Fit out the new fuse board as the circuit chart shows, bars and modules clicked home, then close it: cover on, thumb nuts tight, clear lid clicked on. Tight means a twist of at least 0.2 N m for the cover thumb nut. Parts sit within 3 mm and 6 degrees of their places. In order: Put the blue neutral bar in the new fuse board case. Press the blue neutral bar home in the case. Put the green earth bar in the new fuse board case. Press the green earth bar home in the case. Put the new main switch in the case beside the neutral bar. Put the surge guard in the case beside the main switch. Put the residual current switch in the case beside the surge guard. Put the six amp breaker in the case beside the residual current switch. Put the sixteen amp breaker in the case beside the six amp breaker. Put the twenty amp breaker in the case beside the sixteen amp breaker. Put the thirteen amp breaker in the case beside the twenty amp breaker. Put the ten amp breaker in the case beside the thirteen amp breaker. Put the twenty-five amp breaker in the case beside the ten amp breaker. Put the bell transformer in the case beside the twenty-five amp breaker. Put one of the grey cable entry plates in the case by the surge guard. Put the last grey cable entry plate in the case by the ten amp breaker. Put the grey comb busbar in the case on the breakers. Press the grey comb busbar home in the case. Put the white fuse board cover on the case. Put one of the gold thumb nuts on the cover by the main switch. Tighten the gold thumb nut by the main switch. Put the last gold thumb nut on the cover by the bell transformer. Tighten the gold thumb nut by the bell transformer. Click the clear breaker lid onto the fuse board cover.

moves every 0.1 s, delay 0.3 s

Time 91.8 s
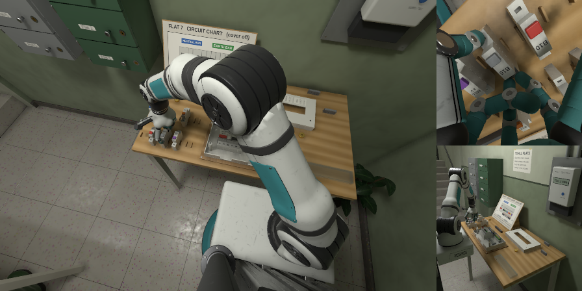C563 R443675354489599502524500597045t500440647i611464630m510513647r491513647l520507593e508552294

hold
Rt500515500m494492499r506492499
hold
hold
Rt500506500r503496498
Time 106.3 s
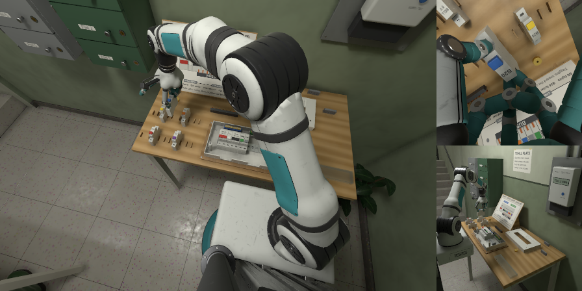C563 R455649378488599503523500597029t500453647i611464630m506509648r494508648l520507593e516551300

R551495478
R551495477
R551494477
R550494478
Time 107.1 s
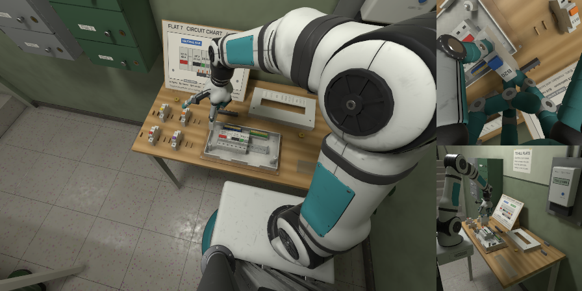C563 R499646359488599503523500597029t500453647i611464630m506509648r494508648l520507593e539532278

R551496478
R550499479
R541514483
R530531487
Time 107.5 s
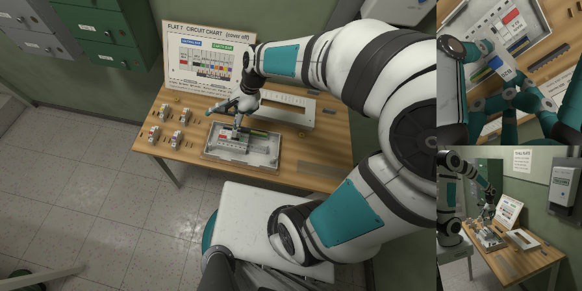C563 R521644349488599503523500597029t500453647i611464630m506509648r494508648l520507593e547528265

R517537493
R507533498
R502525499
R501516499
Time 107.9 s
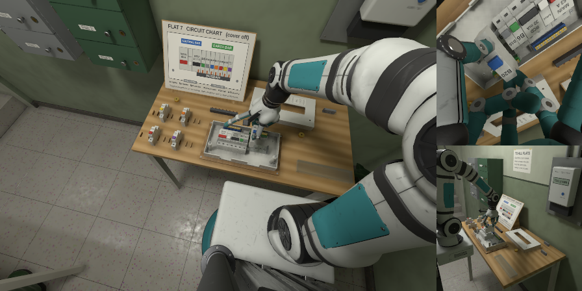C563 R537653342488599503523500597029t500453647i611464630m506509648r494508648l520507593e550527260

R501507499
hold
hold
R497504499501500500500
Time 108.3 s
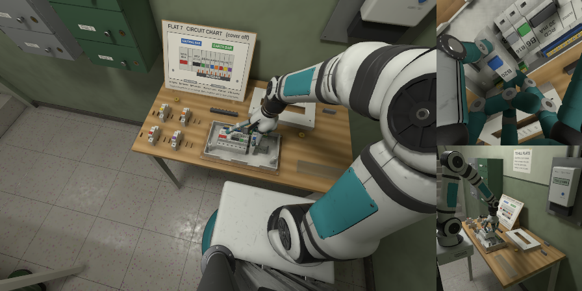C563 R538663342489599502523500597029t500453647i611464630m506509648r494508648l520507593e550529268

R494509498503500500500
R495511499
R497511499
R498510500
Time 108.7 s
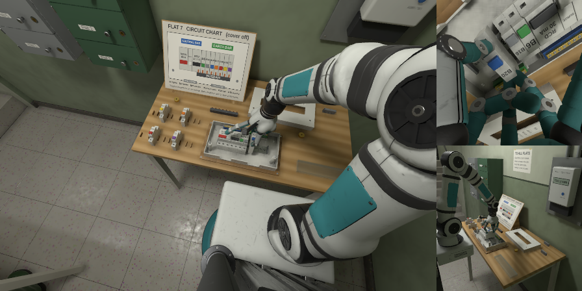C563 R536665342489599504523499597029t500453647i611464630m506509648r494508648l520507593e549529270

R499509500
R500508500
R500509500
R501512500t500503500m496494495r504494495
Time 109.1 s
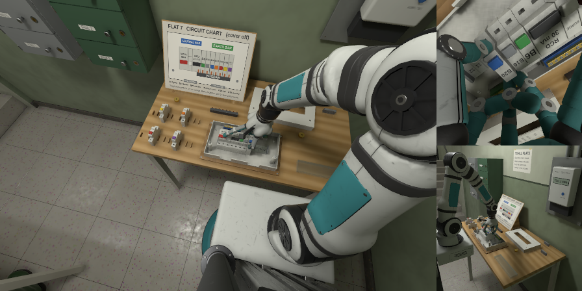C563 R535670342489599505523498597029t500453647i611464630m506509648r494508648l520507593e549530273

R501514499t500505499m495493494r504494495
R501510499t500507499m494491493r504493494
R501508498t500511498m496495496r506491492
R501503498t500515498m495495497r505493495
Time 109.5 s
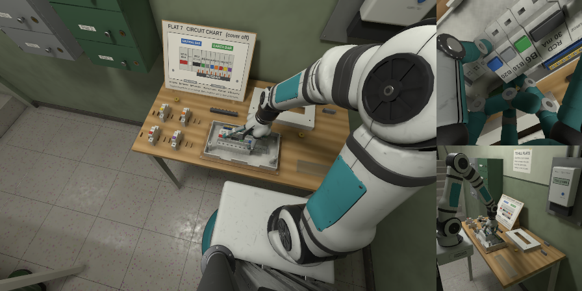C563 R535672343489599505523498597029t500452647i611464630m506507647r495507647l520507593e548531277

R501497498t500518498m493494496r506493496
R501496498
Rt500505500m495494497r504494498
Rt500506498m493489494r506489495
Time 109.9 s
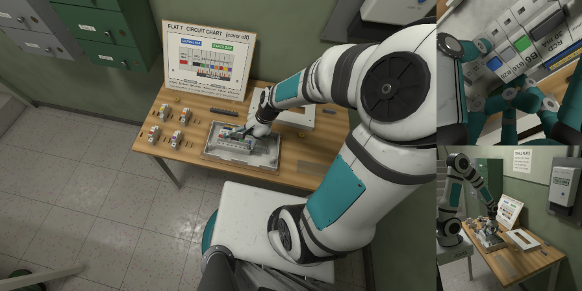C563 R535672343489599504523499597029t500452647i611464630m506508647r494508646l520507593e548531277

Rt500507496m491485490r508486492
Rt500511495m495492495r510484489
Rt500514494m493491493r510484488
Rt500489499m501503499r502496496
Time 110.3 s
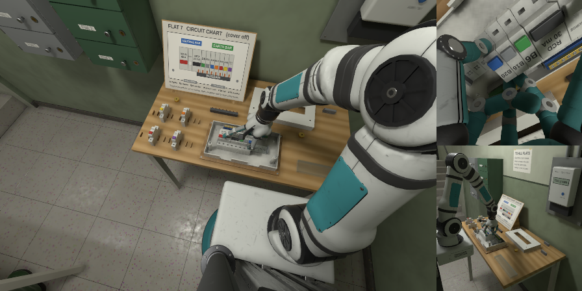C563 R535672343489599505523498597030t500452648i611464630m506508648r494508648l520507593e548530276

Rt500478499m504508501r498501499
Rt500469498m503505501r495506501
R500499498t500486500m501502501r494508501
Rt500504501r493509502
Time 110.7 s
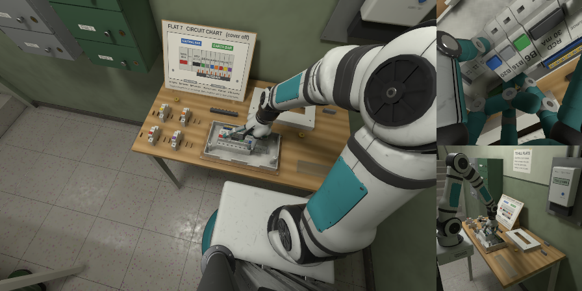C563 R535672343489599505523497597032t500447646i611464630m507508647r494507647l520507593e548530276

Rt500514502m499499500r498503501
Rt500512501m500501499r501499500
Rr503497499
Rt500504500
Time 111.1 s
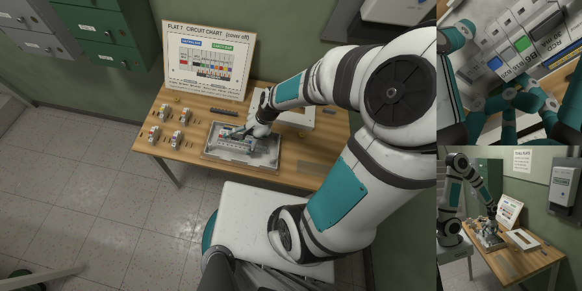C563 R535672343489599505523498597053t500430646i611464630m509511648r488515648l520507593e548530276

Rr501499499
hold
Rr500500499
hold
hold
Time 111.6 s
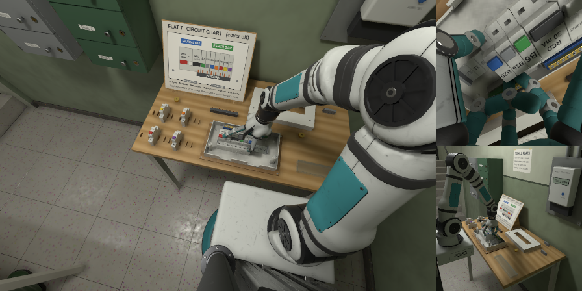C563 R535672343489599505523498597044t500441647i611464630m509512647r491513647l520507593e548530276

hold
R501500499
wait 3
R500488500
R497478501
R487475506
R475478512
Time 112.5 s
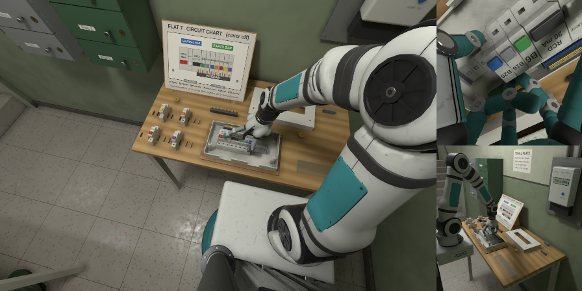C563 R535672343489599505523498597044t500441647i611464630m509512647r490513647l520507593e548530276

R465487519
R459496522499500500500
R456501523
R456501523
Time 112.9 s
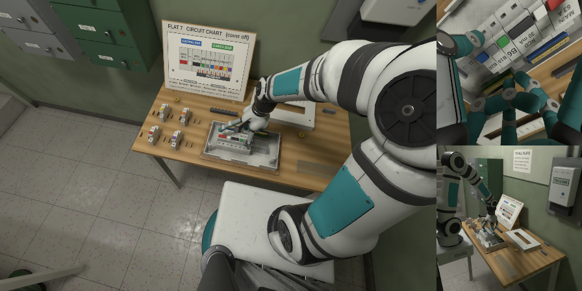C563 R529662346489599505523497597044t500441647i611464630m509512647r490513647l520507593e547529271

R457501523
R457501523500500501500
R456501523
R456500522500500501500
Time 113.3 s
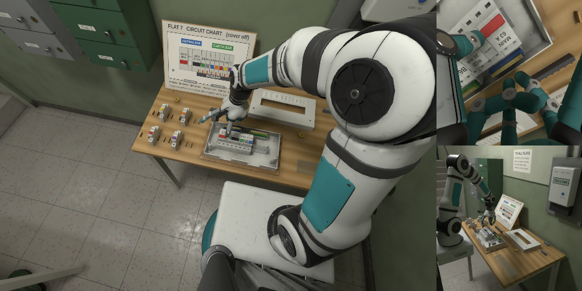C563 R510662356490599504523499597044t500441647i611464630m509512647r490513647l520507593e541533281

R456500522
R457500523500500501500
R457501523
R458502522
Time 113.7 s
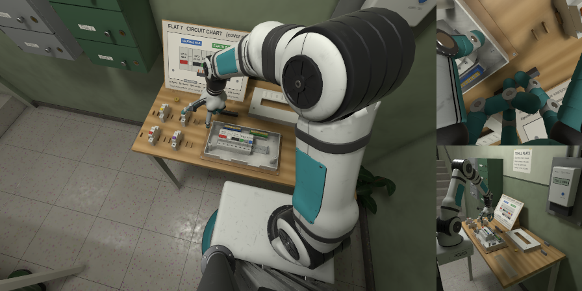C563 R490663367490599503523499597044t500441647i611464630m509512647r490513647l520507593e532539291

R464504518
R473505513
R485507507
R494509502
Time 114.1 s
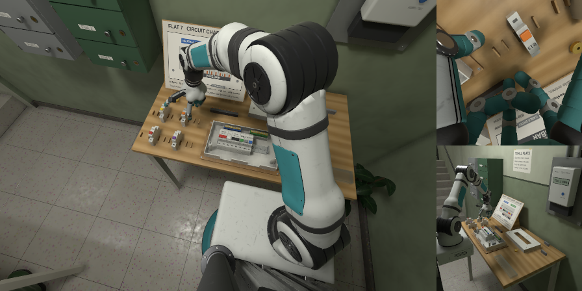C563 R471664378490599503524500597044t500441647i611464630m509512647r490513647l520507593e522548300

R499505500500500501500
R501501499
hold
hold
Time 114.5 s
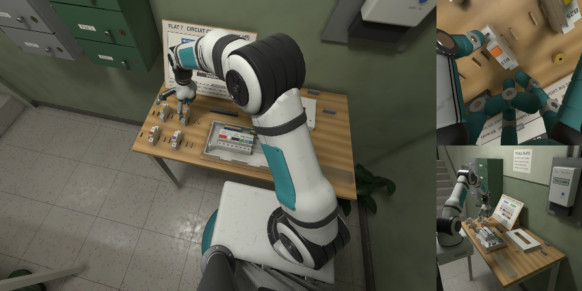C563 R463667382489599503523500597044t500441647i611464630m509512647r490513647l520507593e517554305

R501503500
R501508502
R501513501
R501513500
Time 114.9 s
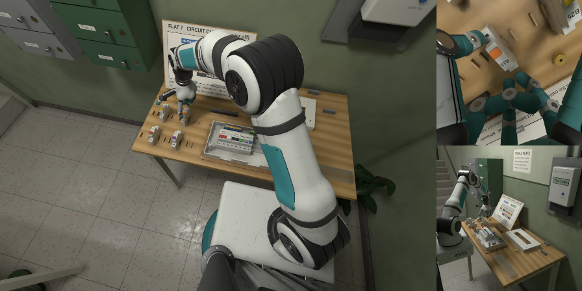C563 R463668382489599503523500597044t500441647i611464630m509512647r490513647l520507593e517555305

R501511498
R501507497
R500502497
hold
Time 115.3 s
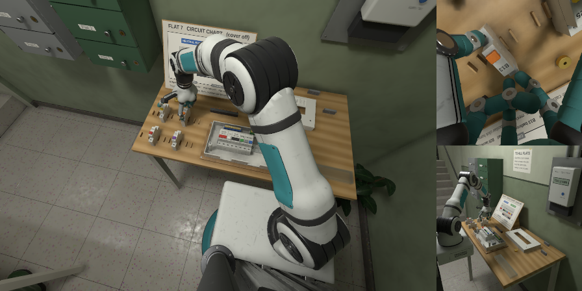C563 R463673383489599502523500597044t500441647i611464630m509512647r490513647l520507593e516557307

hold
hold
Rt500514500m494492498r506492499
hold
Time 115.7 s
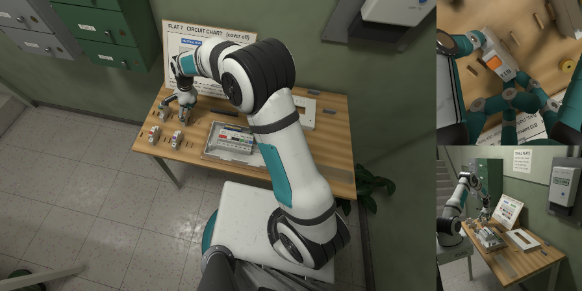C563 R463675382489599503523500597044t500441647i611464630m509512647r490513647l520507593e516558307

Rt500512500
Rt500506499
Rt500510499m494494497r505495497
Rt500514497m492491494r507493494
Rt500518497m489489492r510490492
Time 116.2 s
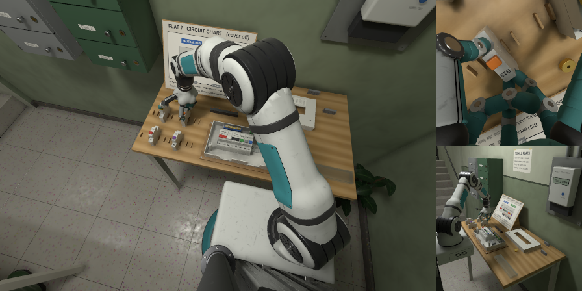C563 R463675382489599503523500597031t500451647i611464630m507508647r493508648l520507593e516558307

Rt500521495m488487489r512488490
Rt500523494m487486488r514486488
Rt500525492
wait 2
R501488499
R502475498
R507464496
R515461492
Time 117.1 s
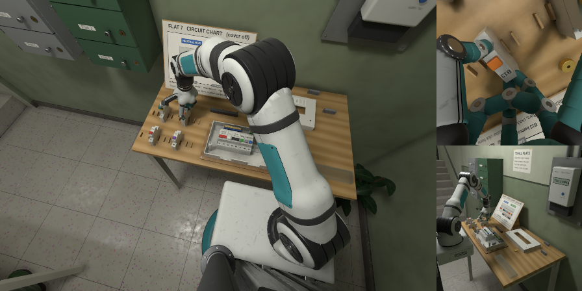C563 R463675382489599503523500597029t500453647i611464630m505508648r494508647l520507593e516558307

R527466485
R539476479
R545484476
R547488475
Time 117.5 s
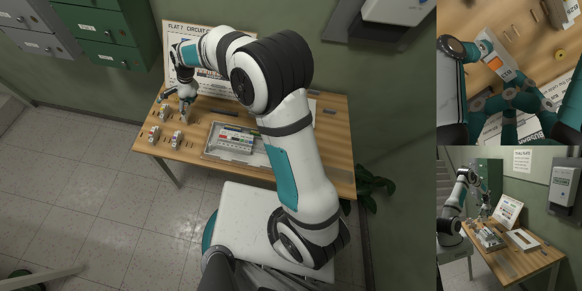C563 R466662381489599503523500597029t500454647i611464630m506509648r494509648l520507593e520551302

R548489475
R548489476
R547489475
R547489475
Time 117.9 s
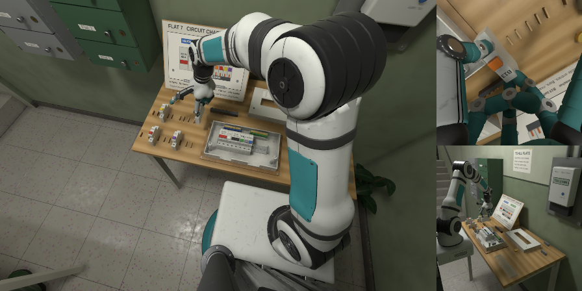C563 R484654371488599503523500597029t500454647i611464630m506509648r494509648l520507593e531539291

R548489475
R548489476
R547489476
R547489475
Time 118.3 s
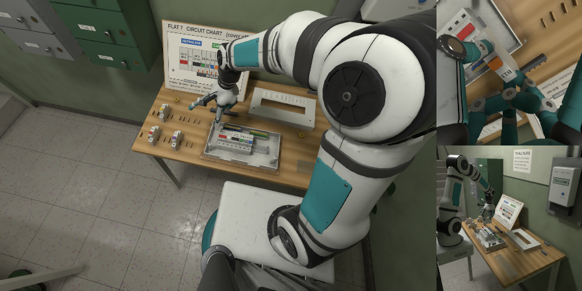C563 R505650360488599503523500597029t500454647i611464630m506509648r494509648l520507593e541532278

R548491475
R547496476
R537515481
R525533488
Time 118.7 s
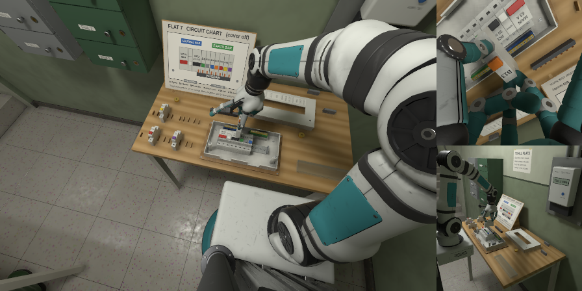C563 R525646350488599503523500597029t500454647i611464630m506509648r494509648l520507593e548528264

R513537494
R505532498
R501523499
R500515499
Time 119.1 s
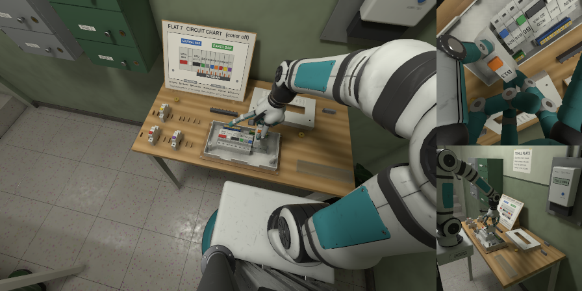C563 R541652342488599503523500597029t500454647i611464630m506509648r494509648l520507593e550527260

R501507499
hold
hold
hold
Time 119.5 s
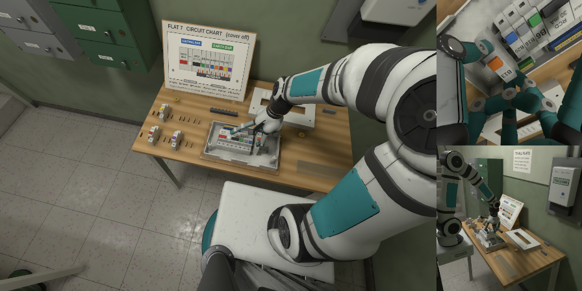C563 R542663341489599502523500597029t500454647i611464630m506509648r494509648l520507593e550528268

R497504498501500500500
R495509498502500500500
R496511499
R497511500
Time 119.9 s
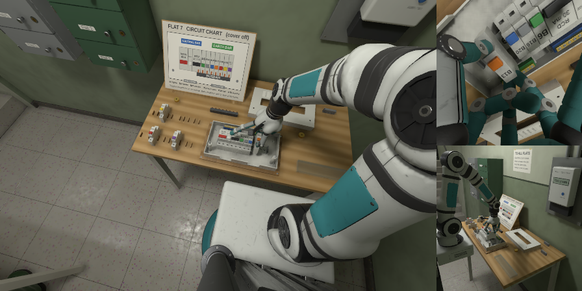C563 R542664341489599503523500597029t500454647i611464630m506509648r494509648l520507593e550529269

R498510500
R499508500
R500508499
R500510499
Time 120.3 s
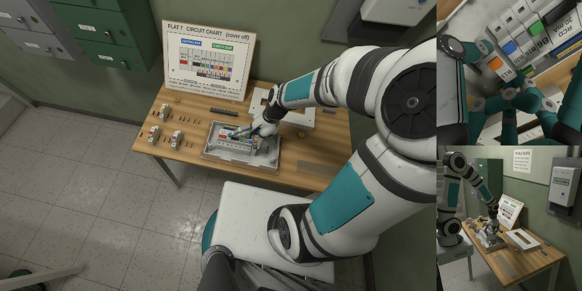C563 R540669341489599504524499597029t500454647i611464630m506509648r494509648l520507593e550529272

R501512500t500502500m497495497r503495497
R501513500m496492494r505491495
Rt500505499m494490492r506489492
Rt500510499m495494496r507488492
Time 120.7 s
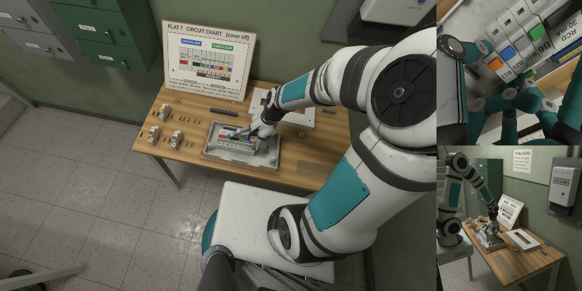C563 R539672342489599504524499597029t500454647i611464630m506509648r494509648l520507593e549530276

R500504497t500515498m496497498r509488491
R500499497t500519498m494497498r510487491
R500498497
Rt500505499m497497498r502497498
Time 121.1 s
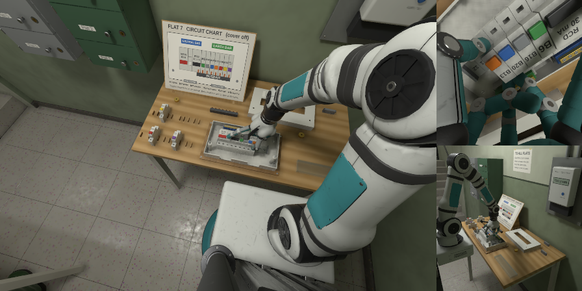C563 R539673343488599503524500597028t500450646i611464630m507506646r495506646l520507593e549531278

Rt500506498r503494496
Rt500508497r505490494
Rt500492499m504505500r500498497
Rt500477498r497503499
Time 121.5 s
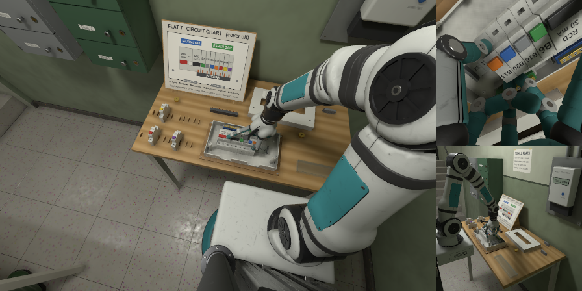C563 R539672342489599504524499597030t500453648i611464630m507509648r495509647l520507593e549530276

Rt500468496m502504499r494508500
Rt500482498r494509501
Rt500502501r496506502
Rt500514503r500500501
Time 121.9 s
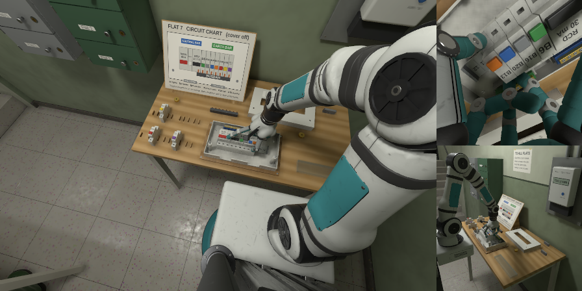C563 R539672342489599504523499597043t500438646i611464630m509512647r493510646l520507593e549530276

Rt500513502r502497500
Rr504494499
Rr505493498
Rr502497499
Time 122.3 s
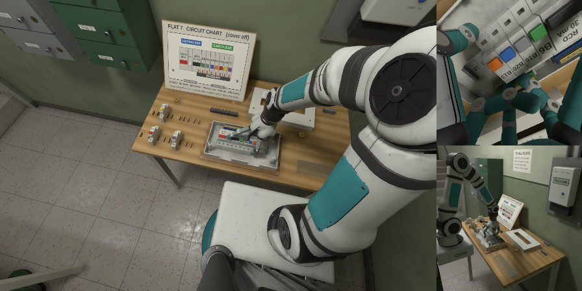C563 R539672342489599504523498597051t500435647i611464630m509513647r489516648l520507593e549530276

Rt500501500r499501500
Rr497503501
Rt500501500
R501497499r499501500
R500488499t500501500
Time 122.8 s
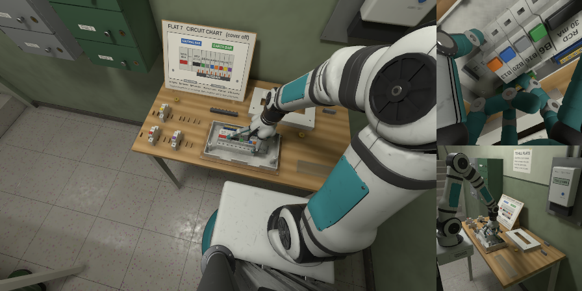C563 R539672342489599504523498597044t500439647i611464630m509513647r492511646l520507593e549530276

R497478500
R484473501
R470475503
R458485505
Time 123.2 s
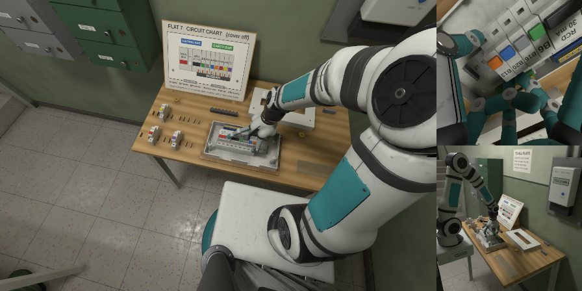C563 R539670342489599504523498597045t500440647i611464630m509513647r490513647l520507593e550530273

R450495506
R447499506
R446500506
R446500506
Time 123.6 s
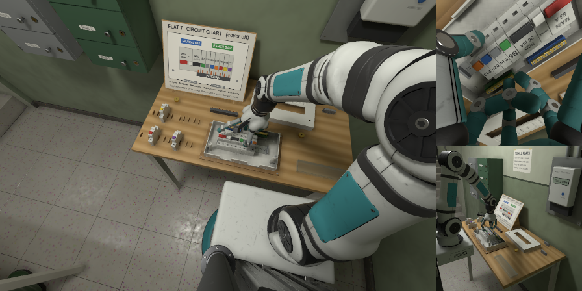C563 R527661344489599505524498597044t500441647i611464630m509513647r490513647l520507593e547528268

R447500506
R447499507
R446500507
R447500506499500501500
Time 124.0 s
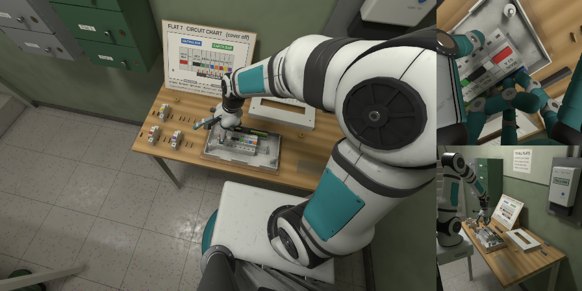C563 R503661347490599504523498597044t500441647i611464630m509513647r490513647l520507593e540531274

R447500506
R447500506
R446499506
R447499506
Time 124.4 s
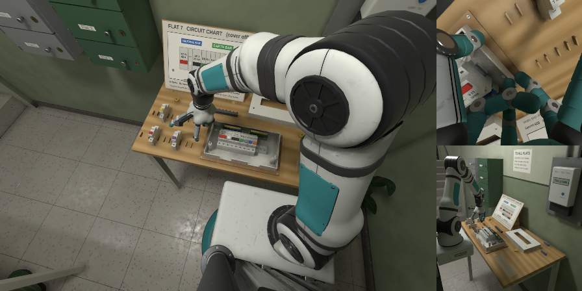C563 R479661350490599504524499597044t500441647i611464630m509513647r490513647l520507593e530535281

R447500506
R447500506
R449501506500499501500
R459507504
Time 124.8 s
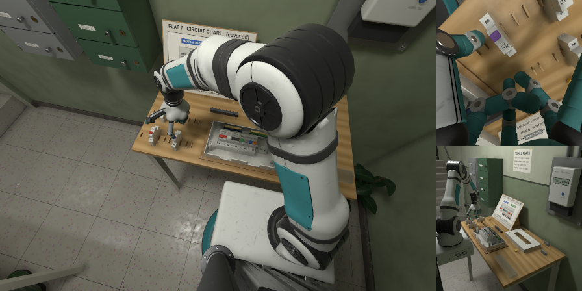C563 R455661353490599503524499597044t500441647i611464630m509513647r490513647l520507593e518542288

R471512503500500501500
R485513501
R496512500
R501507499
